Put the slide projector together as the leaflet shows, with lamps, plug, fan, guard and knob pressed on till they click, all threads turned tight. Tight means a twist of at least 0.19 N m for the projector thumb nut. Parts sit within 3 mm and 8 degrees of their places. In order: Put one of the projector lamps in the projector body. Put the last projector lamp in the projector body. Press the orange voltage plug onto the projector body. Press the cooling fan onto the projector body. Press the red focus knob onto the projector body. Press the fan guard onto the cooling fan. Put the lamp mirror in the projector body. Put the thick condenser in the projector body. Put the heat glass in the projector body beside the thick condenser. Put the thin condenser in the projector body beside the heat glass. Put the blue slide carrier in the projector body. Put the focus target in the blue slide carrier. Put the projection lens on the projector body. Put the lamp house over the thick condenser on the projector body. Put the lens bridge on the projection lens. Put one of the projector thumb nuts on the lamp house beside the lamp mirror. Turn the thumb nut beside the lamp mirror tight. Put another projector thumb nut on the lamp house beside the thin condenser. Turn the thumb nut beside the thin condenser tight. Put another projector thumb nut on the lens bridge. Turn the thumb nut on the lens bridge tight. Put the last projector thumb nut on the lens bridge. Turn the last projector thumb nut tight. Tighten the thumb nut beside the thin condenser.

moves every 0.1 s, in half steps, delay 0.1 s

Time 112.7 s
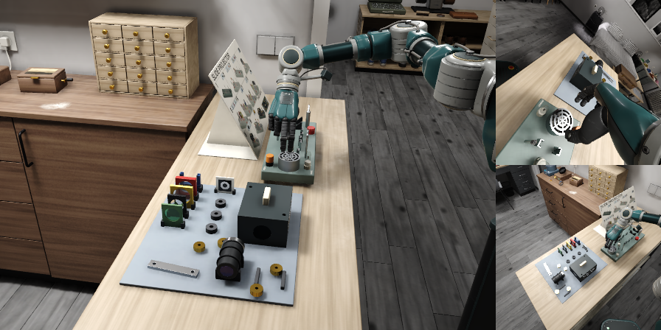C530 R528644533500600500484500401051t515512625i524578625m506578626r490540566l479539560e607582561

R407492434t500510500i500488500m500487500
R408496432t500510500i500489500m501489500
R411498432t500510500i500496500m500495500
R411498432i500498500
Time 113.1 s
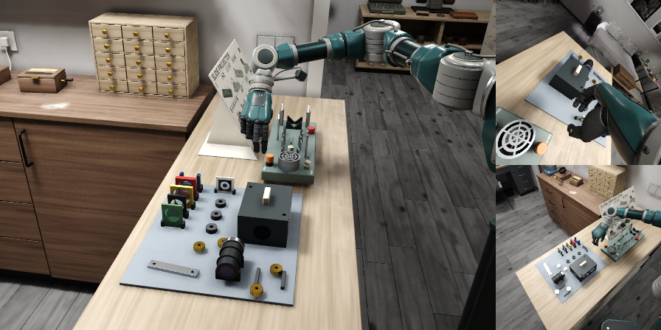C530 R507644519500600500485500401026t515524624i524565625m506564626r490540566l478539560e586582556

R411500435t500506498i499496499m500495498r500500499l500500499
R411500435t499500500i500499500m500499500r500500501
R411502435t500501500m500499500r500500501
R411502435t501511497i499496499m500496498r500500499l501501499
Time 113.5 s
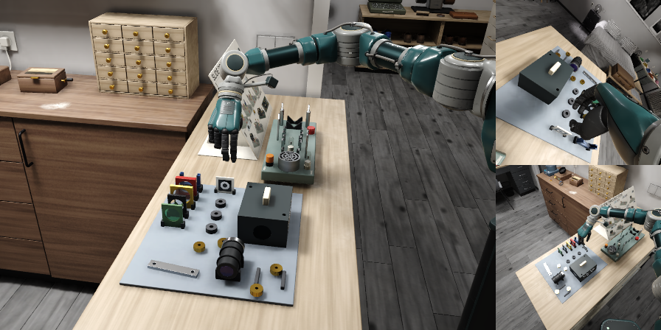C530 R490644507501600500485500401020t515528624i524564625m506562625r490540566l478539559e566582546

R411502435t500500501i500499500m500501500r500500499l501500500
R415504437t500502500m500499500e410500416
R421508442t501509498i500496499m500496499r500500498l500500499e418500410
R437516454t500501500i500501500m500501500r500500501l500500501
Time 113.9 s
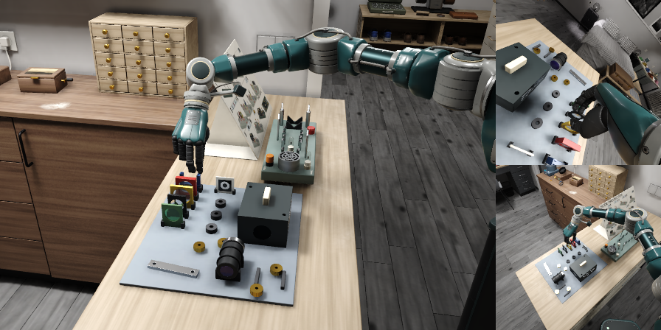C530 R471646493501600500485500401016t515531624i524562625m506561625r490540565l479539559e547583529

R460530470t500498501i500501501m500503501
R483534487t499493502
R495526496
R503514500
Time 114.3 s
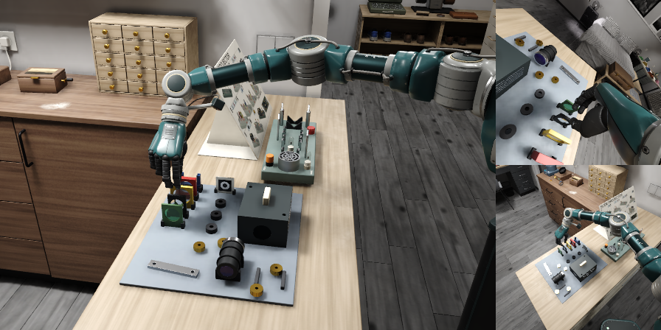C530 R462652487501600500485500401017t515531624i524563625m506563625r490540566l479539560e541586519

hold
R506500499
hold
hold
